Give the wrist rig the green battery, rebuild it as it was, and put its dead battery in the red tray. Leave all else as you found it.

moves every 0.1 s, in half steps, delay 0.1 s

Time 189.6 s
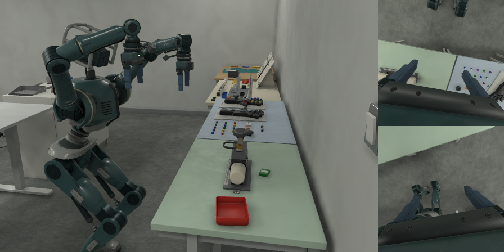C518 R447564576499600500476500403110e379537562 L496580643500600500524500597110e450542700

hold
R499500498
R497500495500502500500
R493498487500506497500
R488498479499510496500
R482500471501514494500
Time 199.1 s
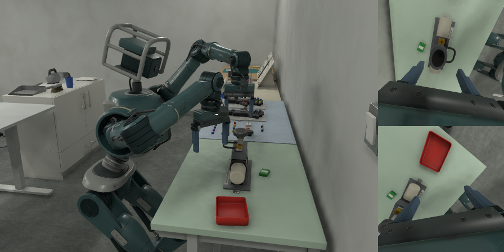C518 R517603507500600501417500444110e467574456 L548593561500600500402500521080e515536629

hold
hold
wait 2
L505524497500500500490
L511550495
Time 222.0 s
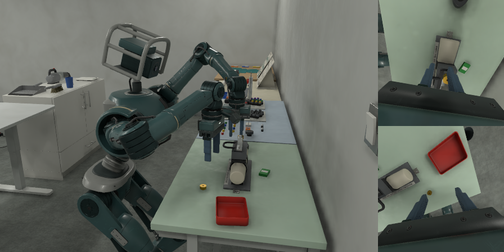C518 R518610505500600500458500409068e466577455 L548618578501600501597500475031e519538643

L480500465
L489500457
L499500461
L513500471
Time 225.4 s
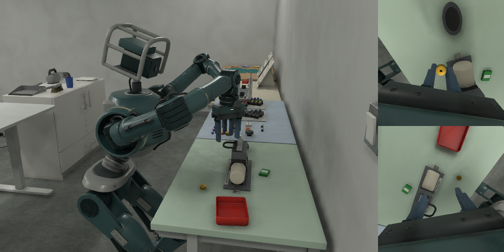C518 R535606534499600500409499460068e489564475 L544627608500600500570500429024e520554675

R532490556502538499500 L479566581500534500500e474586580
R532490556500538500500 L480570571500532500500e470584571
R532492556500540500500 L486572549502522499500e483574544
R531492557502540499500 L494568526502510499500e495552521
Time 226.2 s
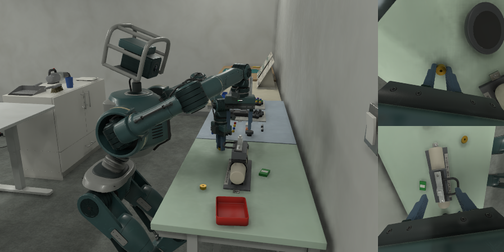C518 R549604558500600499401500515068e502558499 L539652627501600500549500413024e515581696

R507596510500508500500e517532496
R502590503500502500500e513530493 L500504500
R500566500
R502542499
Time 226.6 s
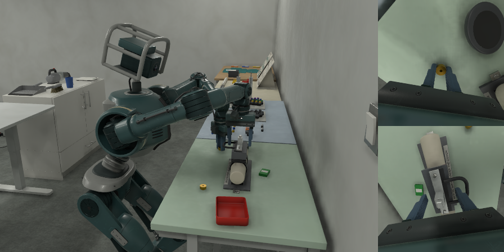C518 R550624560499600499402500521068e506565500 L539652627501600500548500413024e515581696

R500518500
R500506500
hold
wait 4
R503500500500500500496
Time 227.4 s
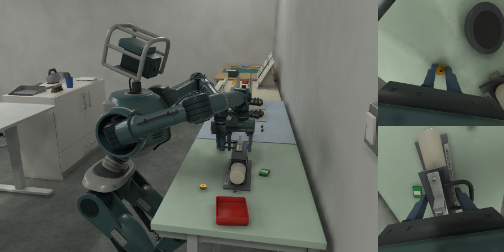C518 R550627560500600500402500520068e507567499 L539652627500600500548500413024e515581696

R503502500 L500502500500500500510
hold
hold
hold
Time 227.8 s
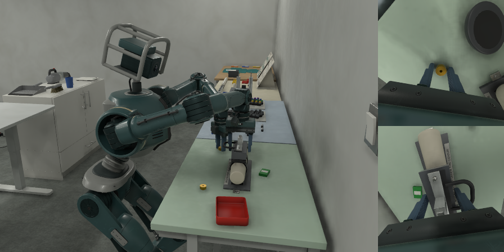C518 R550627560500600500402500520064e507567499 L539652627500600500548500412034e515581696

R500500500500500500487 L502496499
L502484499
L500472500
L500470500
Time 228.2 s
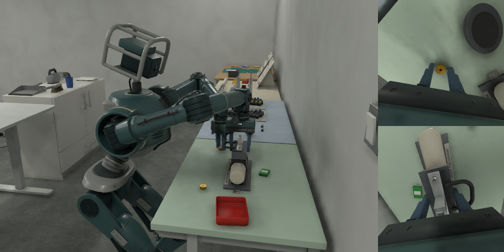C518 R550627560500600500402500520055e507567499 L539650627501600500548500413034e515580696

R500500500500500500495 L500474500500506503500
L500484500501538502500
R500496500 L500494500500572500500
R500478500 L500500500500588500500e500500500
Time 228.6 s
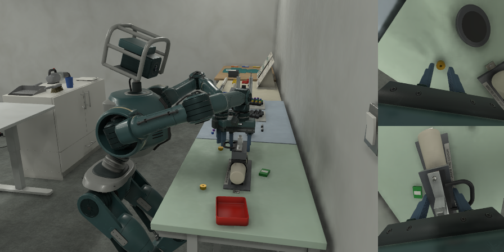C518 R550627560500600500402500520055e507567499 L539645627500600500531500405034e514579696

R500452500 L500502500500590500500
R500428500 L500500500500592500500
R500414497 L500500500500592500500
R507418478 L500500500500592500500e500500500
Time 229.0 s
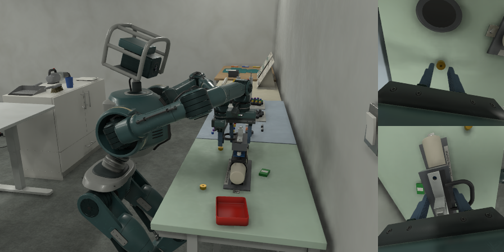C518 R550616560500600500402500520055e506564500 L539645627500600500465500406034e514580697

R513434456 L500498497500588500519
R525468428 L503480480500564500500
R534500410 L506460464500538500500
R537520397 L509440444500530500500
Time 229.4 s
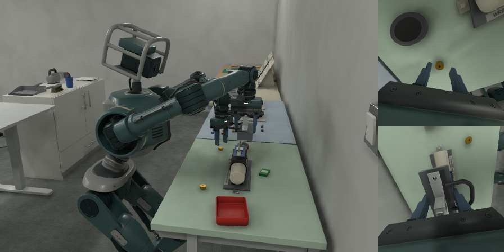C518 R554605549500600500402500520055e502560497 L540643624500600500422500438049e515579696

R537524397 L510430431500532500500e539446440
R536530398 L511426423500534500500
R533538402 L515430421500534500500
R533548408 L517434417500534500500
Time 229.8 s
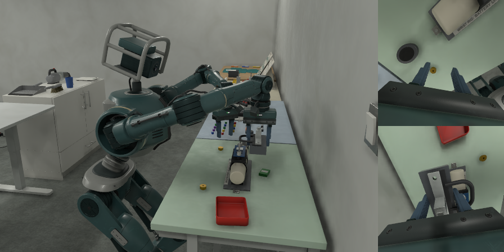C518 R562611527500600500402500520055e500565487 L542628609500600500409500458053e523569684

R533554412 L516440412500536500500
R532558413e499528481 L514446409500536500500
R530560415 L514450406500534500500e524470409
R530560415 L517458404500534500500e520474404
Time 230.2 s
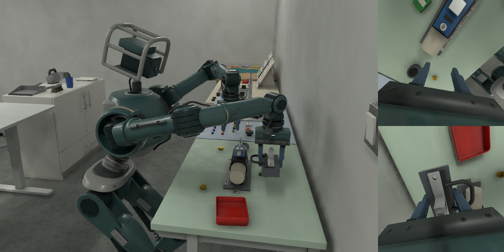C518 R570625506500600500402500520055e499574481 L546614588500600500401500487053e531560661

R530560415 L518464401500536500500e518484401
R529564417 L518474398500536500500e517494400
R526568427 L518488401497534500500e513502402
R518570450 L513528425499526498500
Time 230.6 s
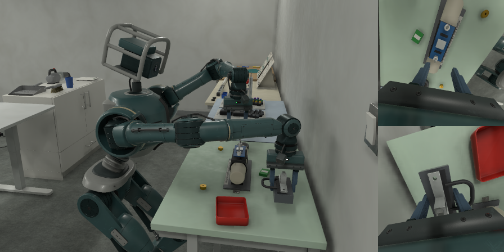C518 R576639488500600501402500520055e501582480 L550608566500600500401500513053e535558639

R509568474 L509570454499516498500
R504552492 L506586481
R502534499 L501580494
R501514502 L500560500
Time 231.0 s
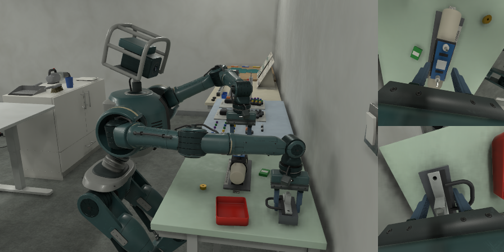C518 R577650485500600500402500520055e502588480 L551622560500600500402500520053e538563634

R498504501 L501538502
L501518502
hold
hold
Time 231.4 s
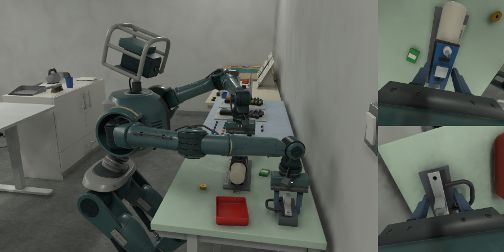C518 R577650485500600500402500520055e502589480 L551629560500600500402500520053e539567634

L500500500
hold
hold
hold
R500504500498500501513 L500500500500500500487
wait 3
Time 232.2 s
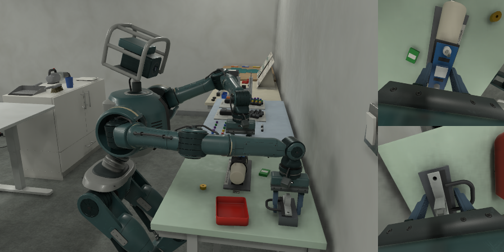C518 R577651485500600500402500520068e503589481 L551629560500600500402500520043e539567634

R500484500 L500490500
R500458500 L500472500
R498430501 L500448500
R498412501 L500428500
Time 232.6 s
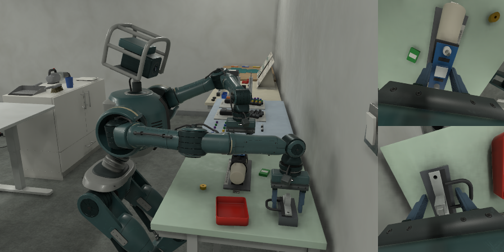C518 R577647485500600500402500520068e503587481 L551626560500600500402500520043e539566634

R497408510 L497418507e482462503
R493412525 L497420520e480462514
R483426549500500500477 L495438545e485472540
R473450579 L490472576e491490573
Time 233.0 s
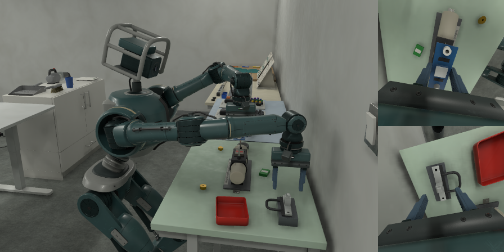C518 R576628487500600500402500520068e502578482 L551610562500600500402501520043e536559635

R467466598 L488496597e491502595
R464474604 L488506604501500502500e487508598
R464474604 L490506603
R463476603 L489508601
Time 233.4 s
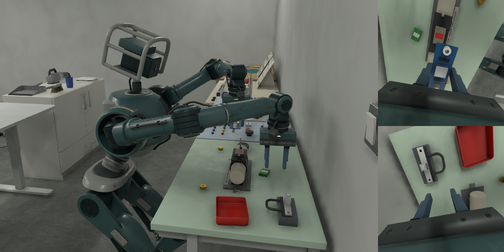C518 R570619506500600499402500520045e499572482 L548607581500600500402501520043e533559654

R463474603503500500500 L487508603
R463476603e505472528 L487508603
R464474604 L489508601
R464474604 L489508601
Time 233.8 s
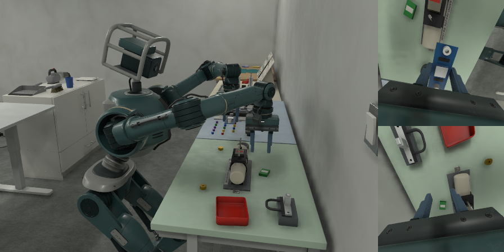C518 R561613531500600500402500520045e500565488 L546609605500600500402500520043e525566679

R463476603 L490506589e454528570
R461476604 L490504566e462520550
R466500590 L495502541
R476544566
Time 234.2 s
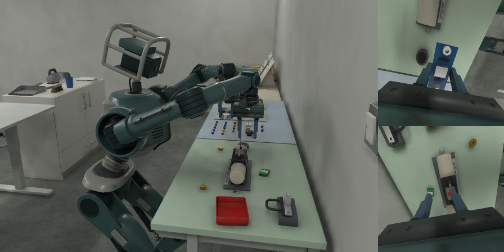C518 R553608550500600500402500520045e503561496 L543610621500600500402500520043e518570690

R488578538
R496590515
R500576503
R502554499 L500500500
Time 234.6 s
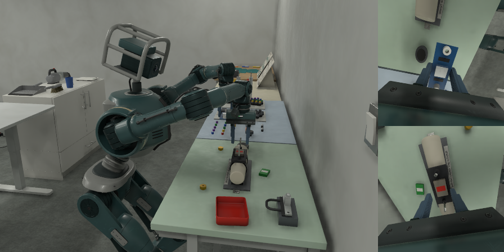C518 R550622560499600500402499520045e506566500 L543610623500600500402500520043e516571691

R502530499
hold
hold
hold
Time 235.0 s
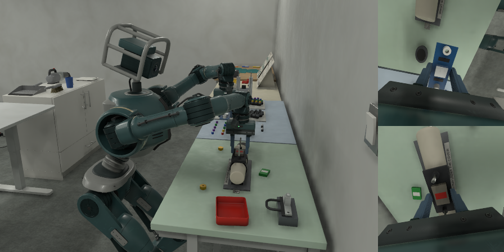C518 R550630560499600500402499520045e508569499 L543610623500600500402500520043e516571691

hold
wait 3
R500498500500500500496
hold
R498498501
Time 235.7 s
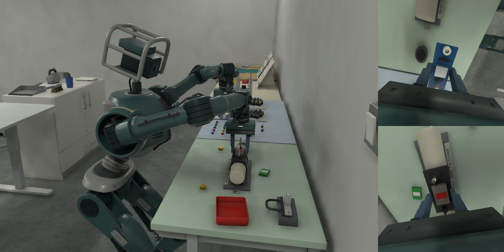C518 R550629560499600500402499520041e507569499 L543610623500600500402500520043e516571691

R498498501500500500488
hold
R500500500
hold
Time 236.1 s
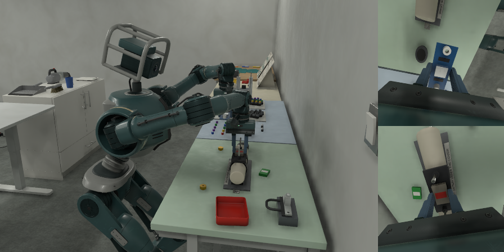C518 R550629560499600500402499520033e507569499 L543610623500600500402500520043e516571691

R500496500500500500496
R500478500
R500454500e491474504
R500428500
R500416497
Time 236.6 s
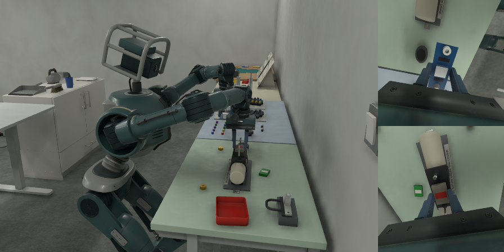C518 R550623560500600500402500520033e507567499 L543610623500600500402500520043e516571691

R508418484
R518434467
R535472438
R546510420
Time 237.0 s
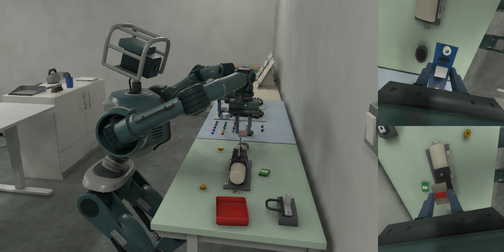C518 R553607555500600500402500520033e504560500 L543610623500600500402500520043e516571691

R549540413
R547554417
R543564425
R539574430
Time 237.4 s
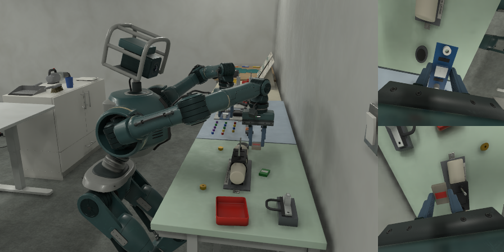C518 R563616537499600500402499520033e504566493 L543610623500600500402500520043e516571691

R537578434
R536580437e504538485
R534582441
R530584446
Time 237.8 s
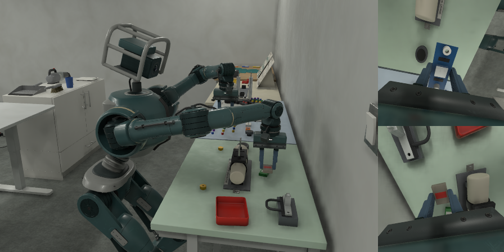C518 R571633524499600500402499520033e505575488 L543610623500600500402500520043e516571691

R520580463
R510570483
R504550495
R502534499
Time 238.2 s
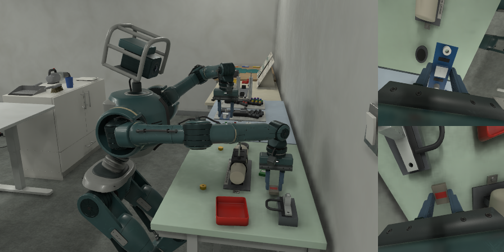C518 R575649517500600500402500520033e506584487 L543610623500600500402500520043e516571691

R500516500
hold
hold
R500504500
R500502500500500500512
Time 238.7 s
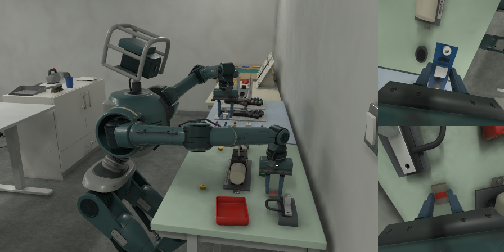C518 R575651517500600500402500520033e507586487 L543610623500600500402500520043e516571691

hold
hold
hold
R500494500
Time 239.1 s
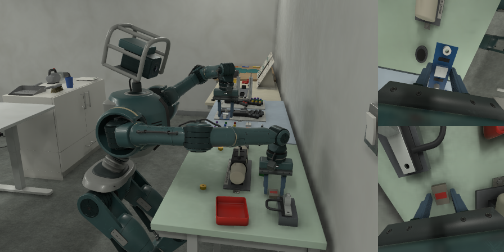C518 R575652517500600500402500520045e507586487 L543610623500600500402500520043e516571691

R501476502
R500454507500502500506
R499440526500506500500
R500438549500508500500
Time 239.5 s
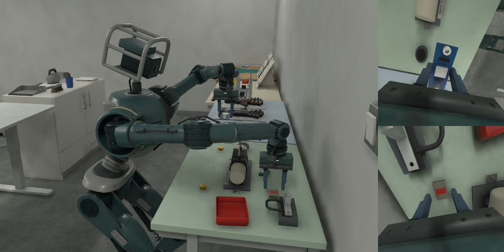C518 R575645518500600500402500522051e506584488 L543610623500600500402500520043e516571691

R502450572500512500500
R504464588500516500500
R503472596500518500500
R503472596500518500500
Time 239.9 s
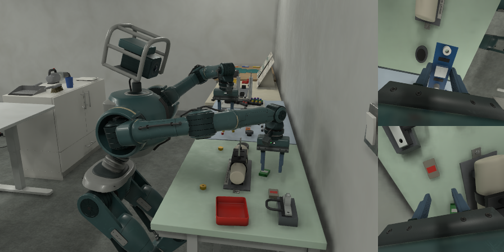C518 R575635534500600500405500531051e509579496 L543610623500600500402500520043e516571691

R503472596500518500500
R503480594500518500500
R503508579500516500500e513500562
R502540558500512500500
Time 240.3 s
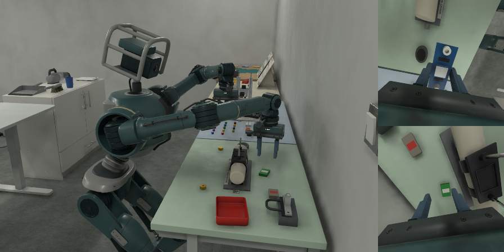C518 R576630554500600500410500543051e513577511 L543610623500600500402500520043e516571691

R502552530
R501546512
R500526500
hold
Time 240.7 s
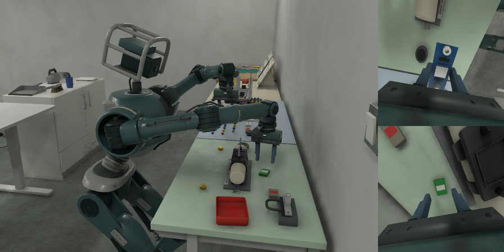C518 R576640560499600500412500547051e515580517 L543610623500600500402500520043e517571691

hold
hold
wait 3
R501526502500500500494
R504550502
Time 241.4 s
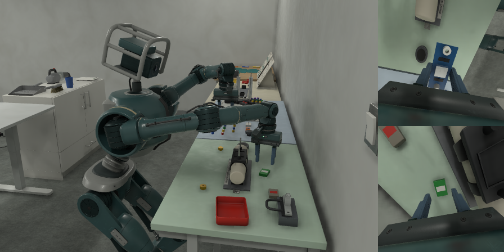C518 R576640560500600500412500547051e515581516 L543610623500600500402500520043e516571691

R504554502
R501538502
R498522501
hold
